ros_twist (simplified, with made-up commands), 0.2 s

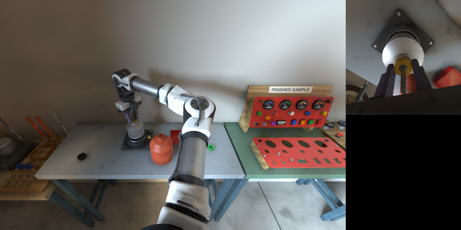R 827 80 1016, -1 -1 -100, 67 -75 1, 31. Base. Camera 254 -17 1477, 76 -15 -63, -20 -98 0

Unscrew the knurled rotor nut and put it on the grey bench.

twist: {linear: {x: 0.001, y: 0.002, z: 0.001}, angular: {x: 0.03, y: 0.01, z: 2.10}}
gripper: {position: 0.020}
cmd_vel: {linear: {x: 0.000, y: 0.000}, angular: {z: 0.00}}
